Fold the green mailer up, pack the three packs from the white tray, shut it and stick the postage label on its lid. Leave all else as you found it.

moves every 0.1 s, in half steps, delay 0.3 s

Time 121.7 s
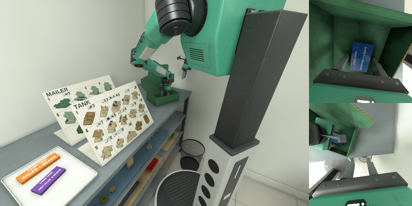C526 R571587556487599508545499589037e657482544 L531630539500600499554499416073e483532472

hold
L497498496
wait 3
L497472496
L497442496
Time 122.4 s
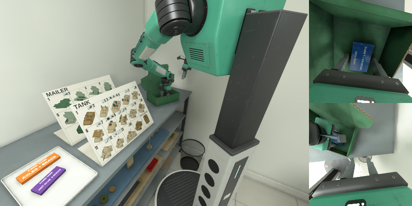C526 R571587556487599508545499589037e657482544 L531630539500600499554500416073e483532472

L495404495e458448506
L490374489e446432506
L470368472500498500500e426428489
L450378449500496500500e411430471
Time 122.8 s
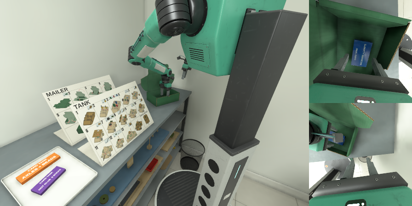C526 R571587556487599508545499589037e657482544 L531622539500600500554500416073e480529472

L432390433500494500500
L420400423498494498500
L417406419498494498500
L417406419498494500500
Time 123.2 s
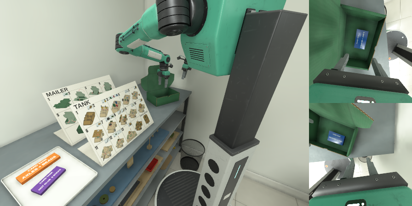C526 R571587556487599508545499589037e657482544 L523594531500600501556501417073e463513469

L415410417498494500500e421442413
L411416416498494500500e427446404
L406428413498492500500e434452392
L400440410498492500500
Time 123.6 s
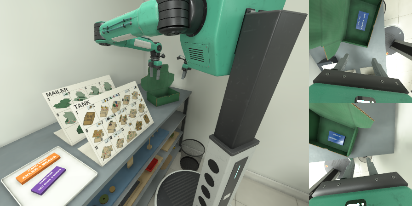C526 R571587556487599508545499589037e657482544 L505574514500600501559500420073e442501453

L391458407498492500500
L389474407498490500500
L387488407498490500500
L385494408500492500500e483484355
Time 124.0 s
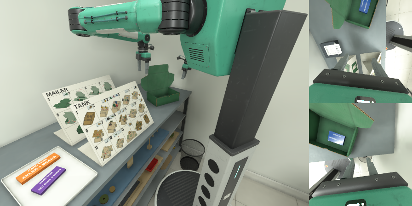C526 R571587556487599508545499589037e657483544 L484559495500600500564500423073e427490428

L387498407500492500500e496484359
L389498407498490500500
L389498405498490500500
L395500404500490500500
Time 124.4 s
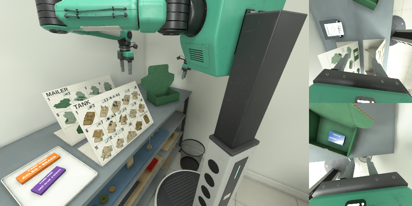C526 R570587555487599508545499589037e657483544 L459557475500600501569500427073e420487395

L402498397500490502500
L413498387498492502500
L425498378498492502500
L435496372500490502500e555492393
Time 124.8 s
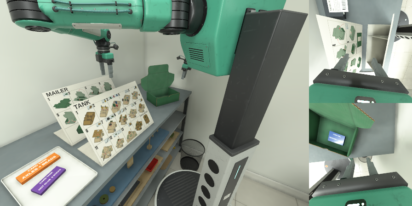C526 R570587555487599508545499589037e657482544 L435557454501600500574500433073e424485365

L446496366500490500500e564494396
L454496365498492500500e569496403
L456498363498492500500e572492413
L456500363500490500500e572492425
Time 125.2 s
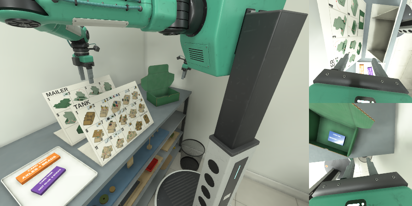C526 R570587555487599508545499589037e657483544 L418557426500600500579500438073e436483340

L456504363500490500500e569492435
L456510367498492500500e558492451
L453534375498492502500e543498465
L452564390498492502503e522504483
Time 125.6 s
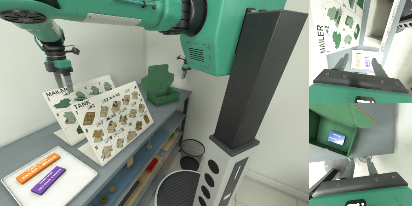C526 R570587555487599508545499589037e657483544 L407557396500600501583500444073e452481319

Re498500502 L455594416498492500500e493514505
L459616441500494500506e469520523
Re502506502 L462630463500496502500e453526537
L468632474500496502504e444532549
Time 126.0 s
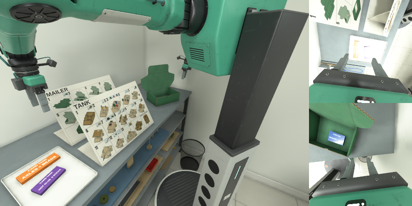C526 R570586555487599508545499589037e656482544 L397568370500600500586500449076e462481311

L471624482e438528560
L475612483498498502505e437530566
L480582489498498502500e443512565
L487552492500498502500e448492562
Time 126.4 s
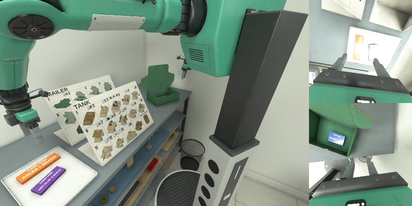C526 R570587555487599508545499589037e657483544 L389598361501600500588499452083e454487318

L495522495e464488544
Le486494518
hold
hold
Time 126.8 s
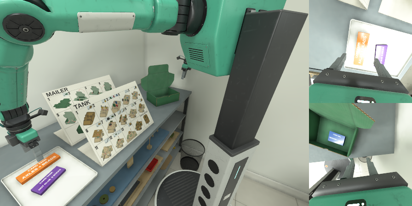C526 R570587555487599508545499589037e657483544 L384614359500600500588500453088e441489332

L502498500
hold
L502502500e490496514
L504512499e471486539
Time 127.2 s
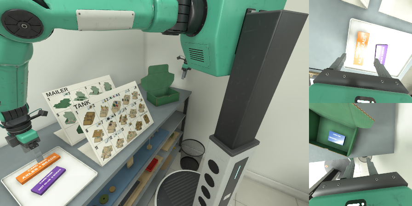C526 R570586555487599508545499589037e657483544 L384614359500600500588500453088e440488334

L504528497500500500497e457488565
L502544500
L502552500500500500497
L502552498
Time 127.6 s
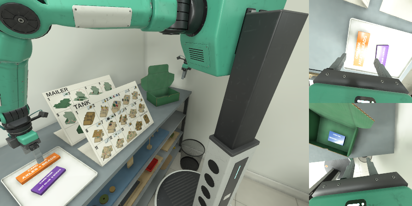C526 R570586555487599508545499589037e657483544 L384617359500600500588500453087e437487337

L502542498500500500497
L504528499
L504516499500498500497
hold
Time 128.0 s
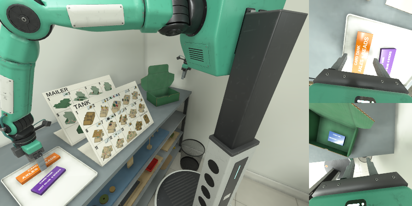C526 R570587556487599508545499589037e657483544 L384628359500600500588500453079e428490356

L502498500500500500497
hold
L502498500500500502497
hold
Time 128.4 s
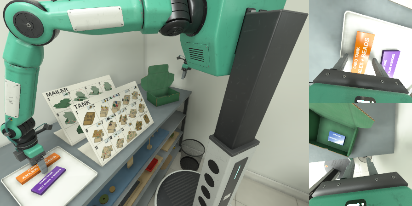C526 R570587555487599508545499589037e657483544 L384632359500600500589500454073e426494361

L504496499500500500497
hold
L502498498500500500497
L502498498
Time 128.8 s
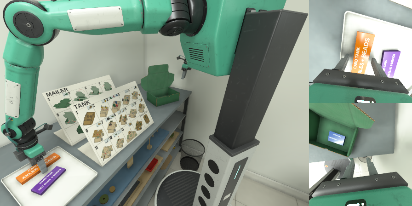C526 R570587555487599508545499589037e657483544 L384632359500600500589500454067e426494361

L502496500500500500497
hold
L502498500500500500497
hold
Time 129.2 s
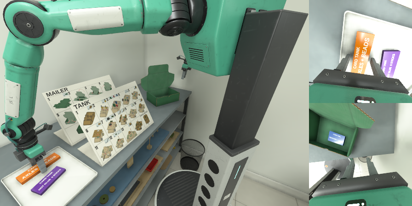C526 R570587555487599508545499589037e657483544 L384632359500600500589500454061e426494361

L502498500500500500497
hold
L504496499500500502497
hold
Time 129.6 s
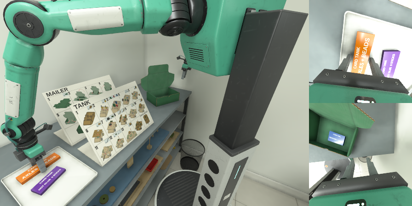C526 R570587555487599508545499589037e657483544 L384632359500600500589500454055e426494361

L502498498500500500497
L502498498
L502498500500500500497
hold
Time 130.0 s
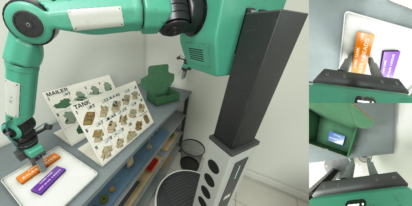C526 R570587555487599508545499589037e657483544 L384632359500600500589500454049e426493361

L502496500500500500497
hold
L502498500500500500497
hold
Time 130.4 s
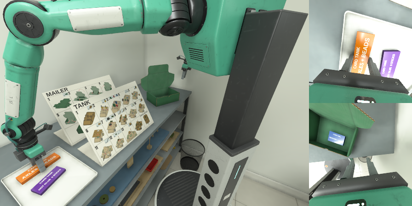C526 R570587555487599508545499589037e657483544 L384632359500600500589500454044e426494361

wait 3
L504496499
L506496501
hold
hold
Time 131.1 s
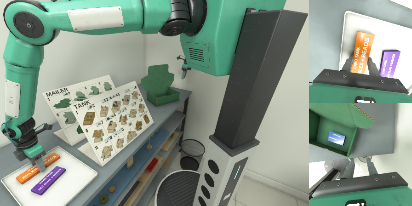C526 R570587555487599508545499589037e657483544 L384632359500600500589499454044e426494361

hold
L504474497e511482468
L504446499e521462434
L508420499e532450414
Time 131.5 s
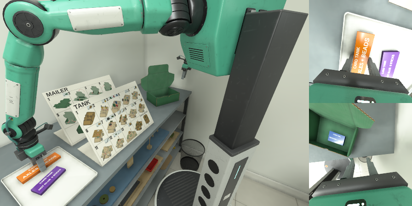C526 R570587555487599508545499589037e657483544 L384632359500600500589500454044e426494361

L513406506
L517392508500502500500
L524378515500504500500e554430425
L531366520500504500500
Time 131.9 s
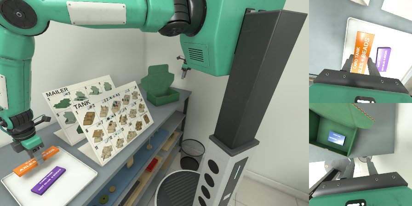C526 R570586555487599508545499589037e657483544 L385619359500600500589500454044e431486348

L534362523500504500500
L539364529502504500500
L545370544502506498500
L548384566500508498500
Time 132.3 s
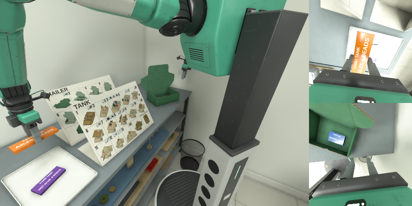C526 R570587555487599508545499589037e657483544 L390592363499600499588500452044e443471330

L552408589500508498500e515482492
L555432611502508498500
L553460626502508498500
L552482632500510498500
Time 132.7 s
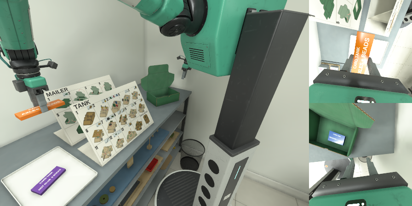C526 R571586555487599508545499589037e657483544 L399564375499600499585501448044e455459321

L552494634500510498500
L552498636502510498500
L554500634502510500500
L558500631500508500500
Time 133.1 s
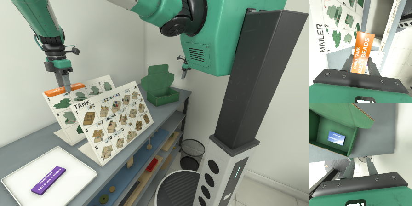C526 R570587555487599508545499589037e657483544 L410557403500600499582500442044e450461326

L565498628500508500500
L573498623502510500500
L582498617502510500500
L591498610500508500500
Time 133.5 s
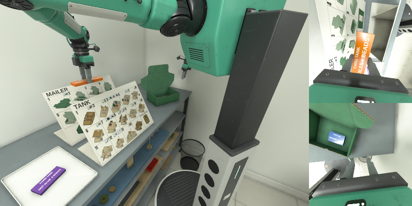C526 R570587555487599508545499589037e657483544 L421557432500600499578499437044e435474341

L602498602500508500500e471566619
L607496596502510500500e479554622
L612496591502510500500
L616500588500510500500e498548638
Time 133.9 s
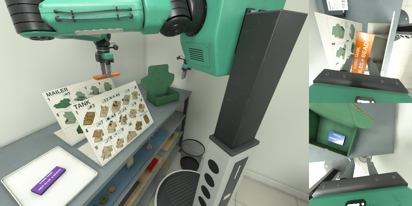C526 R570587555487599508545499589037e657483544 L440557458500600499573499432044e425491364

L616500588500508500500e509540642
L614504586500508500500
L611514585500510500500
L610524587502508500500
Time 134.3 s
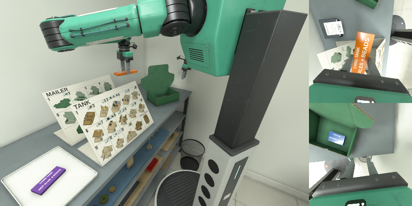C526 R570587555487599508545499589037e657483544 L464557479500600499568500427044e422502392

L606536586502508500500
L601550584502508500500
L597562583502508500500e570538605
L592570579502506500500
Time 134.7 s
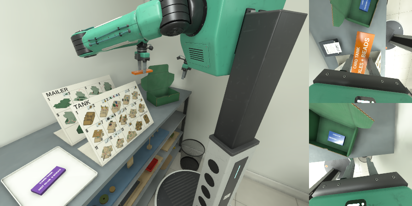C526 R570587556487599508545499589037e657483544 L488561499500600499563500423044e429512423

L586576578502506500500
L582584577502506500500
L582586577502506500500e598550564
L577586572500506500500
